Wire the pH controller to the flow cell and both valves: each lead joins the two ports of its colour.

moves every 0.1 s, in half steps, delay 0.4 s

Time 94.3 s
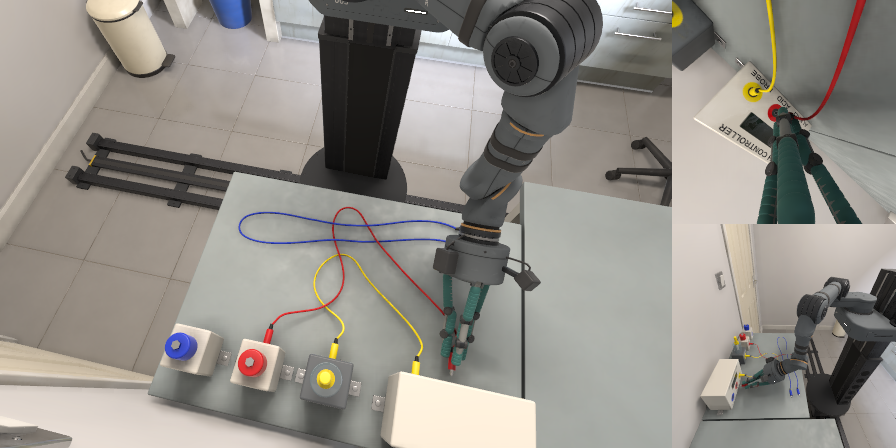C565 R552667270486554417509584553015e554568339

R498500486
R498500484
R495498483
R493498481
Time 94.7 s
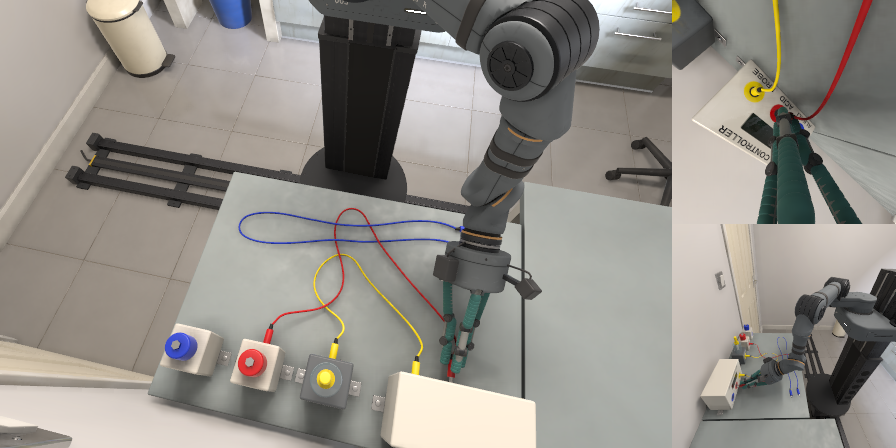C565 R551667267486554417509584553015e553569338

R491496475500500500500
R490496472
R488496470
R488494470
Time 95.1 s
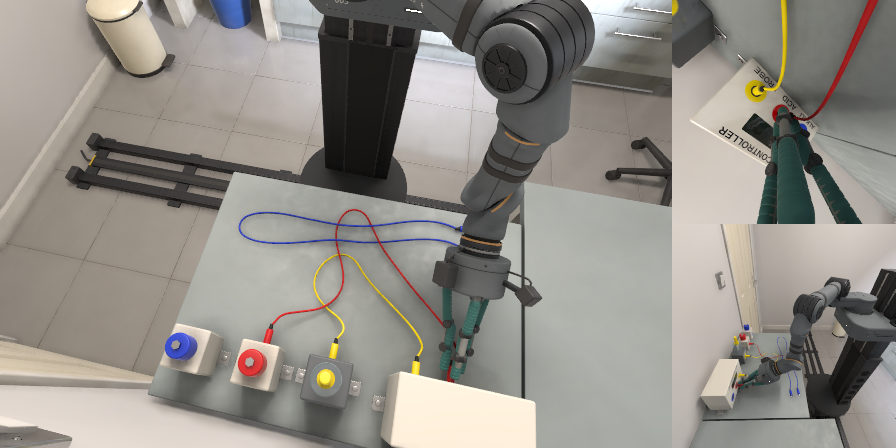C565 R551667265486555418509584554015e552568336

R487494468
R488494470
R493496481
R497498490
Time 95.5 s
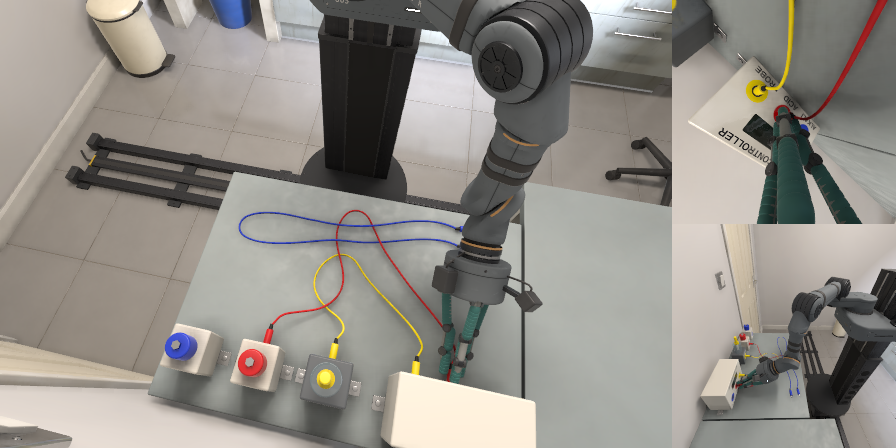C565 R551667264487557419509582556015e550568335

R501500498
R503500503
R502500506
hold
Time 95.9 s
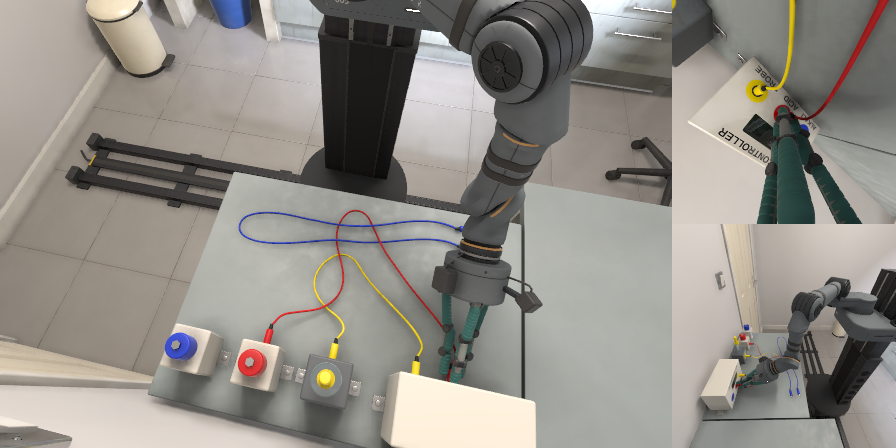C565 R551667263486556418509583555015e551568335

hold
hold
hold
hold
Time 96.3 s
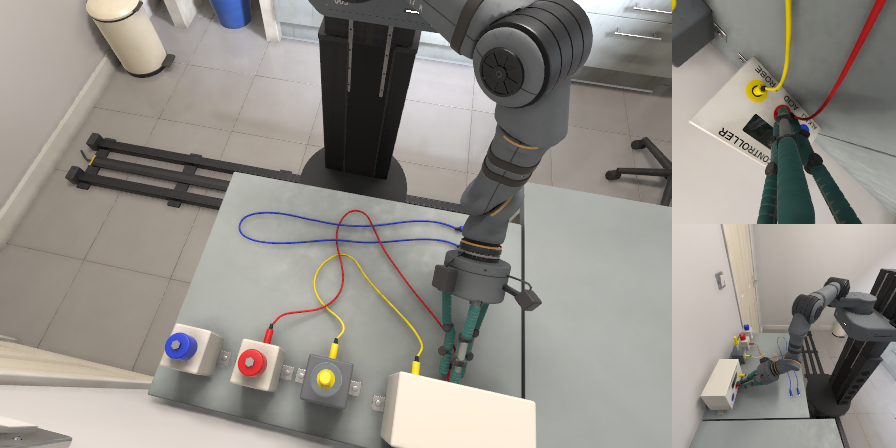C565 R551667264486554417509584553015e551569336

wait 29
R500500500500500500500
hold
hold
hold
R501500504500500500511
R504500505
hold
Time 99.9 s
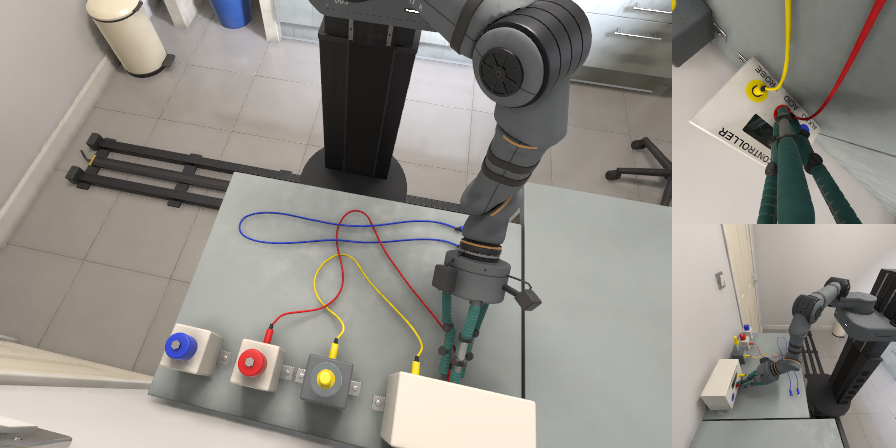C565 R551667264486554417509584553015e551569336

R501496504
R501476512500498500500
R503456524500496500500
R506460536500484500500
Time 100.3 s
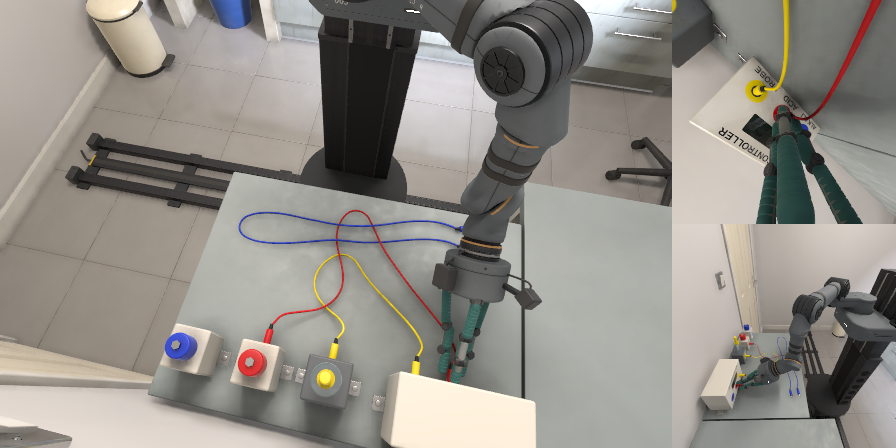C565 R551667264486554417510584553026e552569336

R507478540501472502500
R504492538501466502500
R506500538500462500500
R506502538500462500500
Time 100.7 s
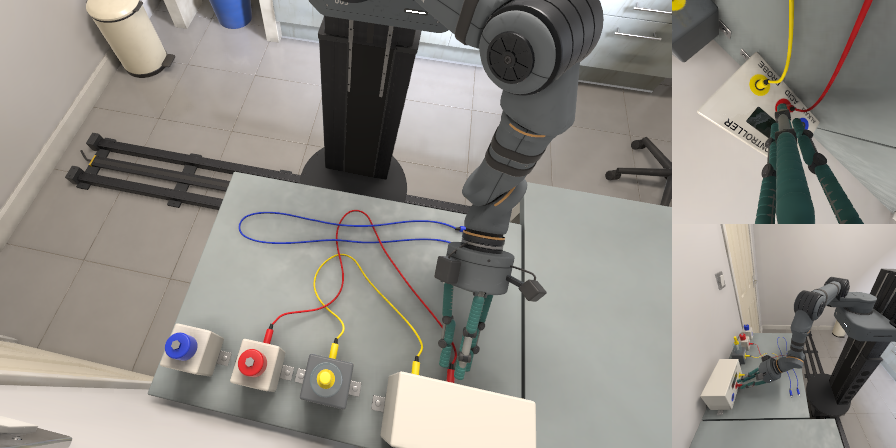C565 R552661268488554417508584554026e551561339

R506504538500462500500
R508502537500462500500
R506504538500462500500
R506504538500462500500
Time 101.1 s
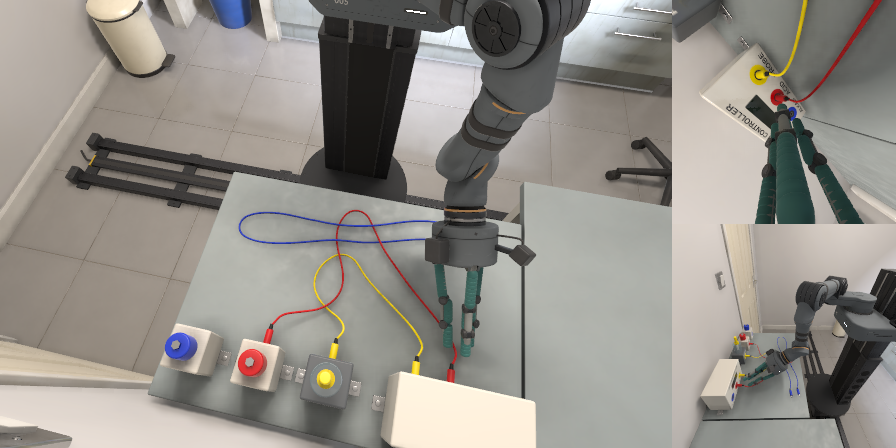C565 R553659277509555417493584554026e543559340

R506504538500462500500
R507502540500460500500
R505504540500460500500
R505504540500462500500
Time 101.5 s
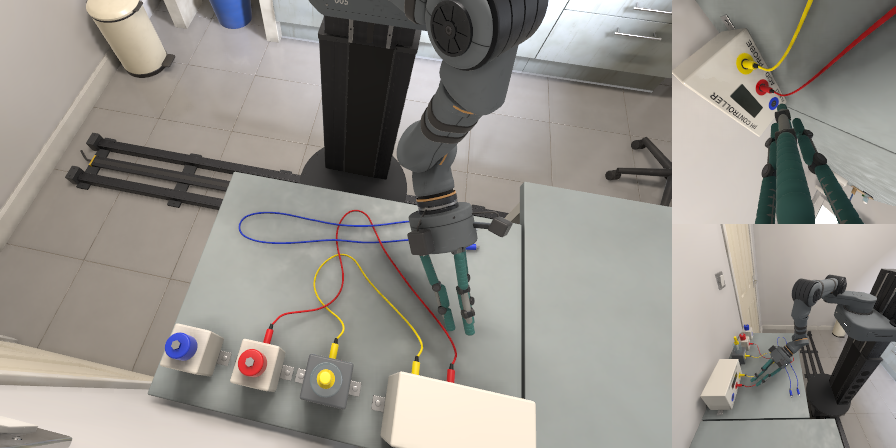C565 R555660285531554422479584550026e532560339

R505504540502462499500
R505502540502460499500
R505502540500460500500
R505504540500460500500
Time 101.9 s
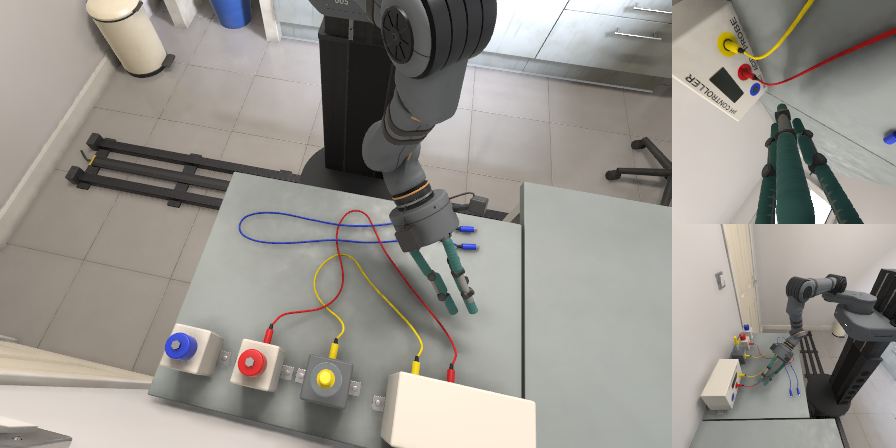C565 R557660293552554434466584542026e520561336

R505504540501462502500
R503504541501462502500
R504504543500462500500
R502512545500462500500
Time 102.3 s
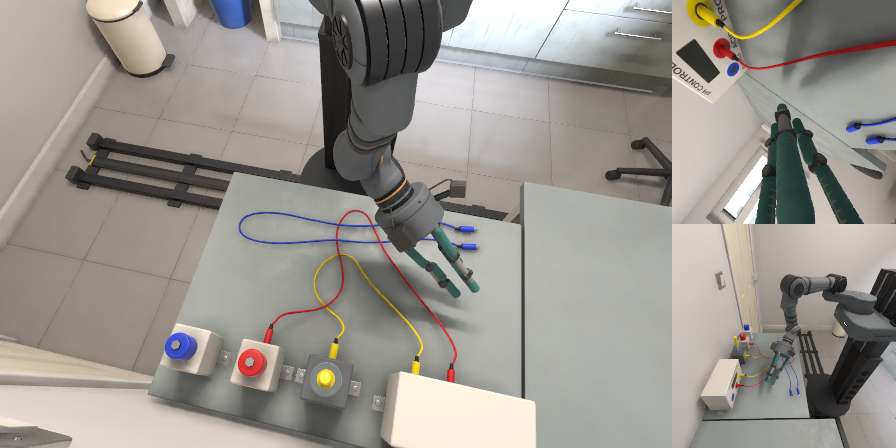C565 R558660302568554451456584532026e508561333

R503518547500464500500
R506528550500466500500
R506534552501468502500
R504532545501474502500
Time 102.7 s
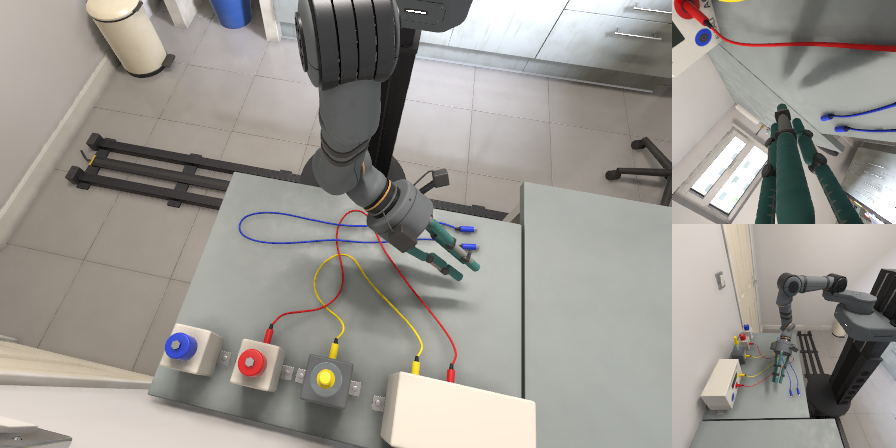C565 R559661312579554471449584518026e500562331

R503526532500482500500
R501516518502490499500
hold
hold
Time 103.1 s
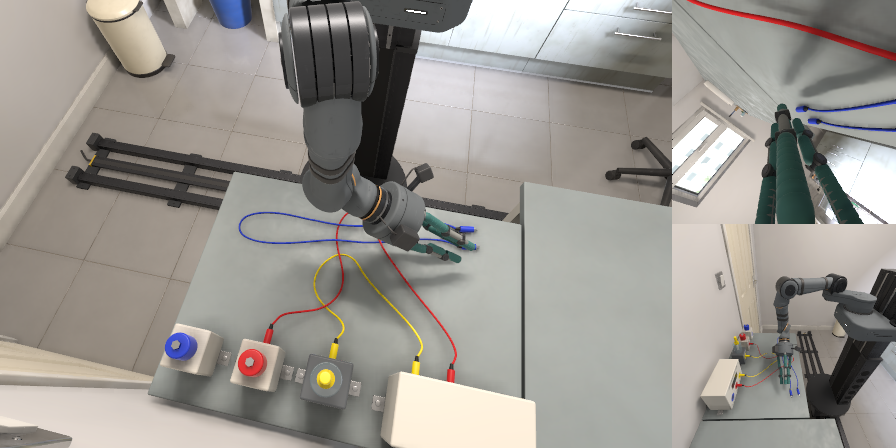C565 R560667322583555491446584505026e498568330

hold
R519506503
R536514502500498500500
R535522500
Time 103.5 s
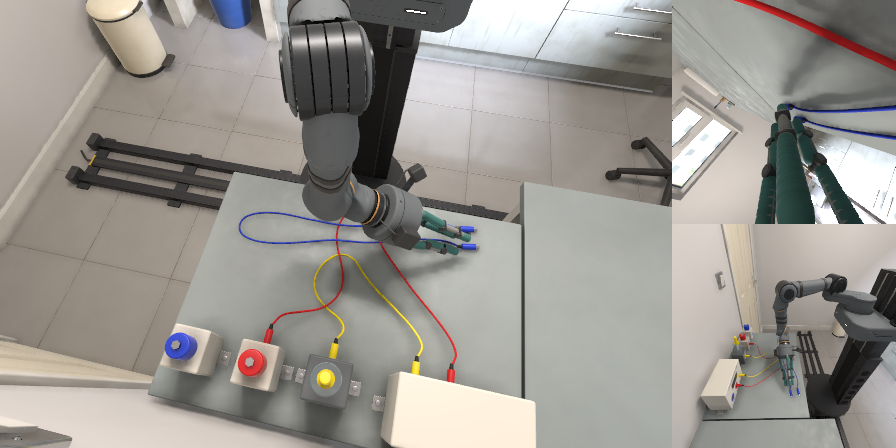C565 R560670326584554497446584502026e497570330

R520524498
R506518500
R500508500498500501474
hold
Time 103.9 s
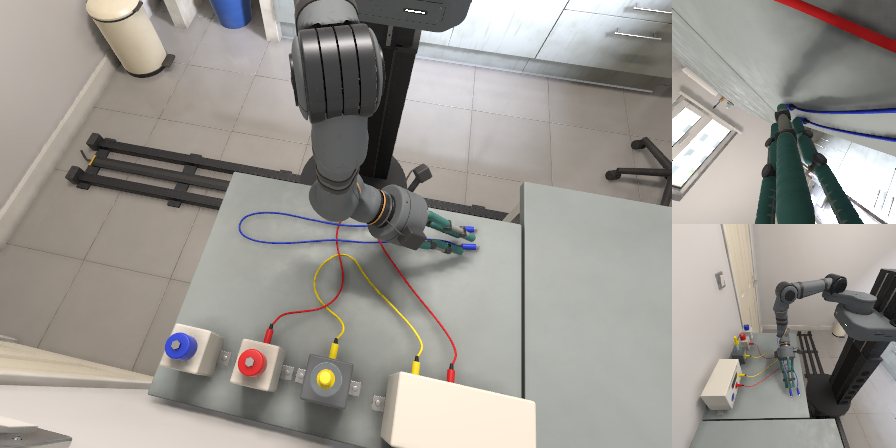C565 R565672326584554498446584502026e503573329

R499504498
hold
hold
hold
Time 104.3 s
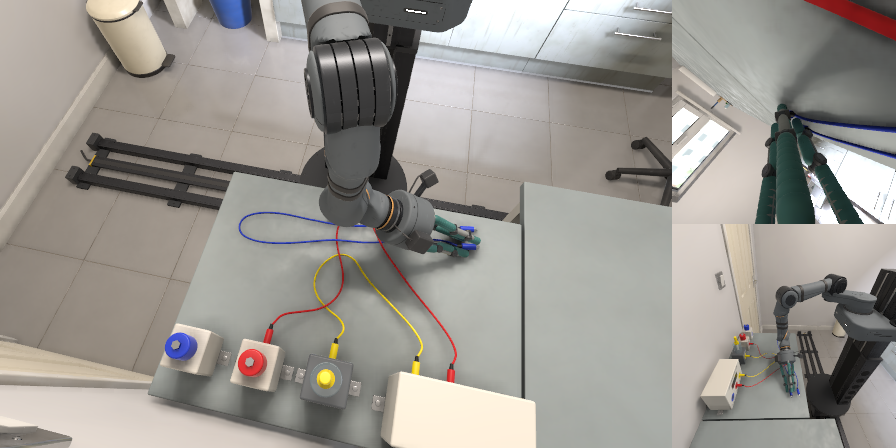C565 R567675326584554498446584501022e504575329

hold
hold
hold
hold
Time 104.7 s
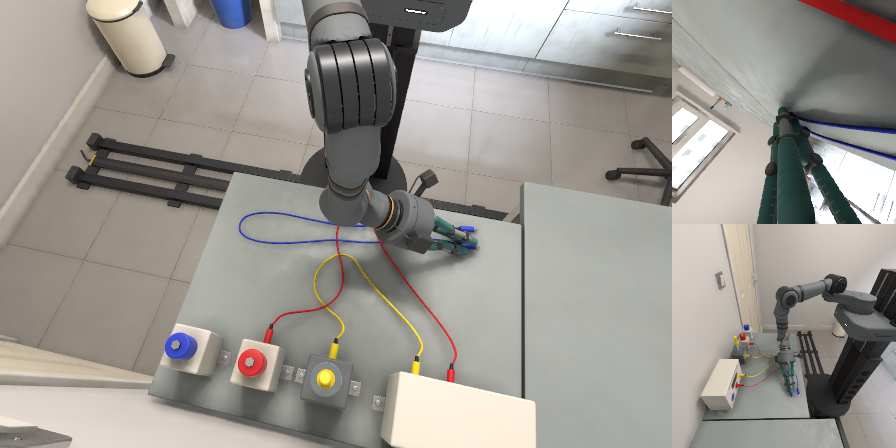C565 R567675326584554498446584501015e504575329

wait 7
R499472498500506500500
R501444496500514500500
R502430491500522500500
R503434482502530499500
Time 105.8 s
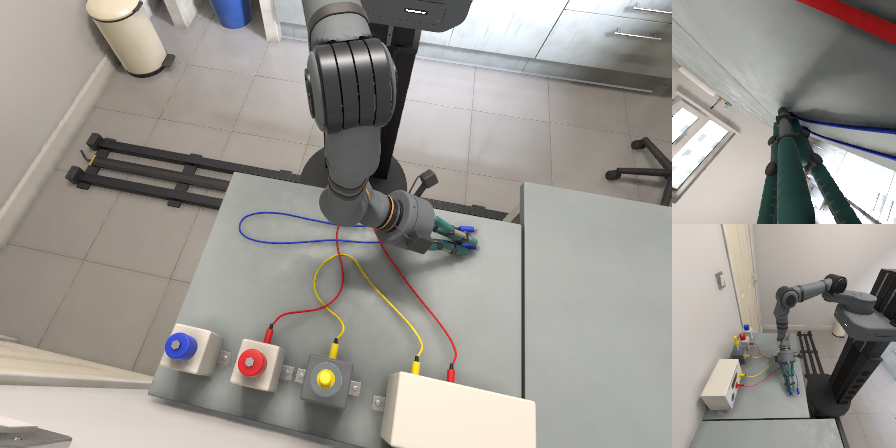C565 R567675326584554498446584501015e504575329

R505458472501536498500
R506484463499538498500
R505498459499538498500e542508517
R504500462499538498500
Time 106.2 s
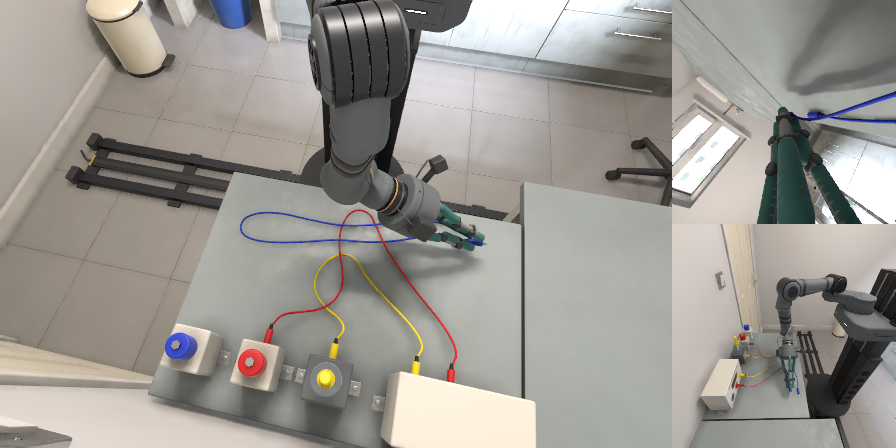C565 R567662324582555484446583510015e507561331

R502500462499538498500
R504500462500538500500
R506502461500538500500
R504500462498538501500
